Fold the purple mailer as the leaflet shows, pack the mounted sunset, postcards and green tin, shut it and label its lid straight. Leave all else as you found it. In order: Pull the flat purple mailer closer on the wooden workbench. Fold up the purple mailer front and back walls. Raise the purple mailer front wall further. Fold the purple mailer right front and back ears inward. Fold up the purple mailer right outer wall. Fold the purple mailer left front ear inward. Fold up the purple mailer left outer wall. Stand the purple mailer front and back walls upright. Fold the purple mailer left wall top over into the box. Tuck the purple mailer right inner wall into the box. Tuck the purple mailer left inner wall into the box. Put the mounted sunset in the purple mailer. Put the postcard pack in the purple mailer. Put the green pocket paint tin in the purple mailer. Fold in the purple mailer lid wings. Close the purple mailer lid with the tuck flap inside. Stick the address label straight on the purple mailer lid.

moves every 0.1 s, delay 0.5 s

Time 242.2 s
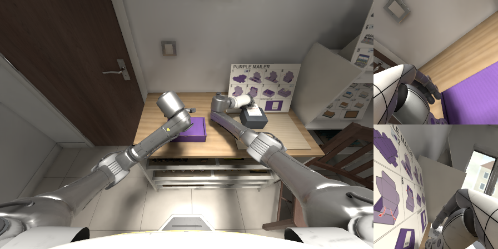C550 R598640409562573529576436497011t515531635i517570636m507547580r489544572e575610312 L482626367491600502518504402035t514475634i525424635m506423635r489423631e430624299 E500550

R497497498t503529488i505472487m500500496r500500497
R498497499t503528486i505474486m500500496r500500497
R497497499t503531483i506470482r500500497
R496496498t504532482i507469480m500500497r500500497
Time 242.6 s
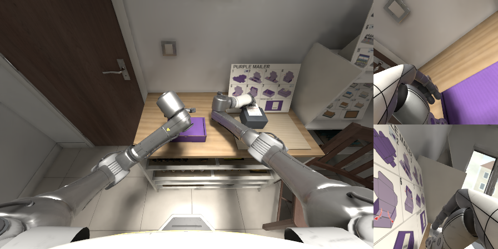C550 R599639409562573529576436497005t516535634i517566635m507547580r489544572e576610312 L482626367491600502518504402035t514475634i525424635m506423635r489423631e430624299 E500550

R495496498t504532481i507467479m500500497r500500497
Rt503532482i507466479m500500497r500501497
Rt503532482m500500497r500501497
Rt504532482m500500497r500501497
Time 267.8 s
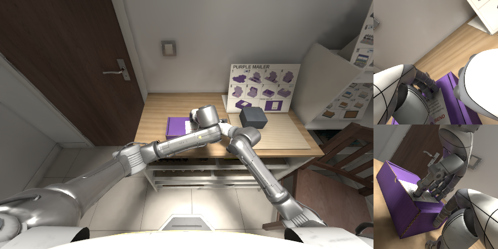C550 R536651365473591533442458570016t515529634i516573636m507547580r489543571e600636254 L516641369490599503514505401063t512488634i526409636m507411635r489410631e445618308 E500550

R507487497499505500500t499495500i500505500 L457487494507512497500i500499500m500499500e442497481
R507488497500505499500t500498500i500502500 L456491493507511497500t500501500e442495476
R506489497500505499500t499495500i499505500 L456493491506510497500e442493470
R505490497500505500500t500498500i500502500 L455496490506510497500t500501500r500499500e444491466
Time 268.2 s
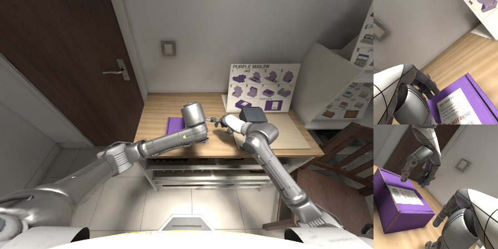C550 R546638361474590534444457571017t515527634i516574635m507547580r489543571e607633252 L504632368493599511503512401058t513485634i525411636m507411635r489410631e431617307 E500550

R505490498500505500500t499495500i500505500 L455498490506509497500e445488462
R505490498500505500500t500499500i500501500 L455498490506509497500i500499500
R506490498500505500500t500496500i500504500 L456497490506509498500
R506491498500505500500t500499500i500501500 L456498490506509498500
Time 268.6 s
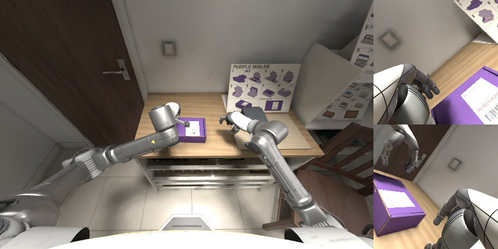C550 R551632359476591535449458575024t514523634i517578635m507547580r489543571e608633250 L486626366501597523486523404062t512488634i525410636m507410635r489410631e405616299 E500550

R506491498500505499500t499495500i500505500 L456498490506510497500
R505491498500505499500t499493500i500507500 L459498491506509497500
R503494498t499493500 L475498494504505498500
L492500498
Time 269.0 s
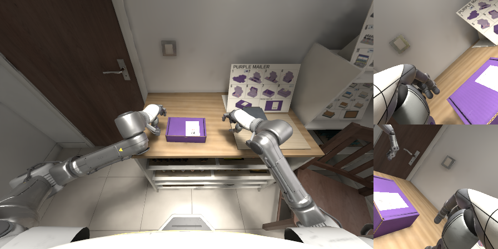C550 R553628359479591537455458579030t513519634i516582635m507547580r489543571e606634250 L467625363509595531473532409063t512489634i525410636m507410635r489409631e381611283 E500550

hold
hold
hold
hold
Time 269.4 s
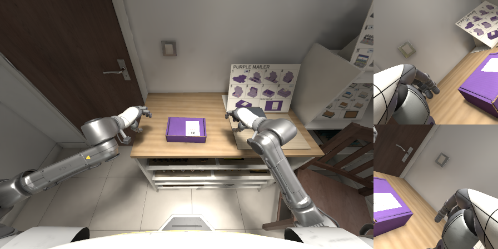C550 R556624358482591538461458582036t513515634i516587635m507547580r489543571e605635251 L448624359517591538462541417063t512489634i525409636m507410635r489409631e363599263 E500550

L500499498
R501498499
hold
hold
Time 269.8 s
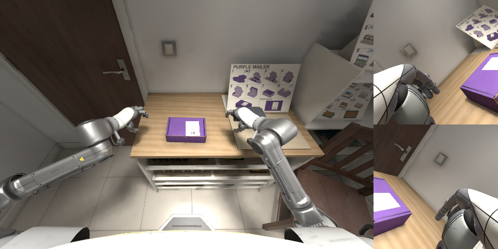C550 R556624358482591538462458582042t512511634i516591635m507547580r489543571e604635251 L446624359518590538461543418063t512489634i525409636m507410635r489409631e361598261 E500550

hold
hold
hold
R500500499
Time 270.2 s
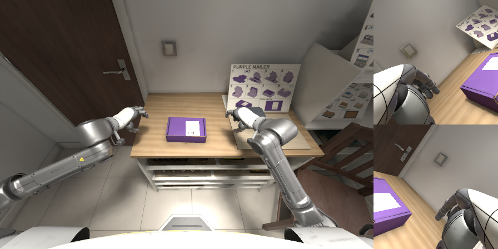C550 R556624358483591538462458582042t512511634i516591635m507547580r489543571e605635251 L446624359518590539461543418063t512489634i525409636m507410635r489409631e361598261 E500550

hold
hold
hold
hold
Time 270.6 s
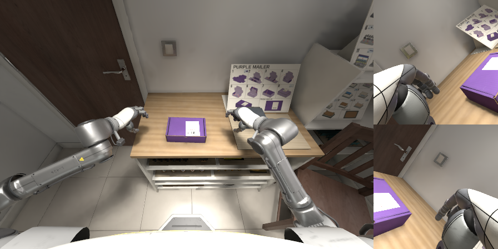C550 R556623358482591538462458582042t512511634i516591635m507547580r489543571e605635251 L446624359518590538461543418063t512489634i525409636m507410635r489409631e361598261 E500550

hold
hold
hold
hold
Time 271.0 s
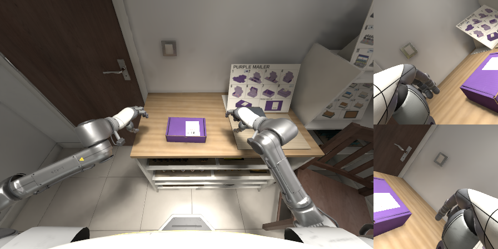C550 R556624358482591538462458582042t512511634i516591635m507547580r489543571e605635251 L446624359518590538461543418063t512489634i525409636m507410635r489409631e361598261 E500550

done
